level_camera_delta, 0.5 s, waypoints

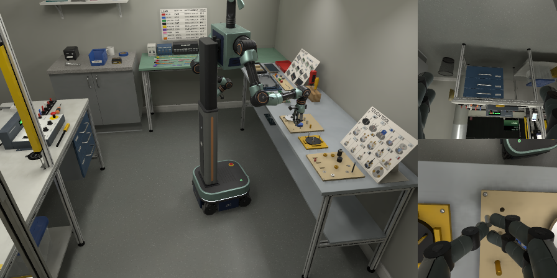R 608 1029 1820, -1 100 2, -21 -3 98, 0, tips 0 -7 146, 12 11 147, -12 6 146. L -24 1117 2350, -75 64 -13, 17 0 -99, 126, tips 0 75 145, 12 -74 147, -12 -74 147. Base. Camera 1964, 0 54 84, 100 1 0

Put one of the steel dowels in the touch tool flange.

R503486462504519504500t500504498i500494498m500500500 L500500499 B500500500
